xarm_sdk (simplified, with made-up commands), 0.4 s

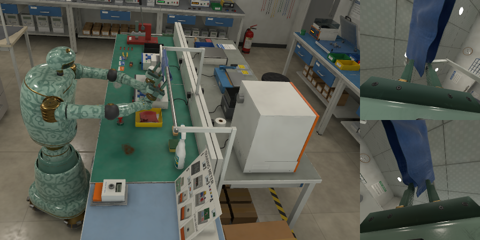R 717 -38 1228, 50 -1 87, -87 -1 50, 30. L 718 167 1222, 50 -1 87, 87 -1 -50, 31. Base. Camera 536 -1665 2107, 15 80 -58, 99 -12 9
right.set_servo_cartesian([717.0, -38.4, 1227.8, 30.0, -0.5, 90.2])
right.set_gripper_position(233)
left.set_servo_cartesian([717.7, 167.0, 1221.6, -29.9, 0.1, -91.0])
left.set_gripper_position(238)
base.move(0.0, 0.0, 0.0)

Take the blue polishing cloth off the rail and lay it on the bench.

right.set_servo_cartesian([720.9, -38.1, 1230.8, 30.1, -0.5, 90.2])
right.set_gripper_position(209)
left.set_servo_cartesian([721.4, 167.2, 1223.1, -30.1, 0.1, -91.0])
base.move(0.0, 0.1, 0.0)
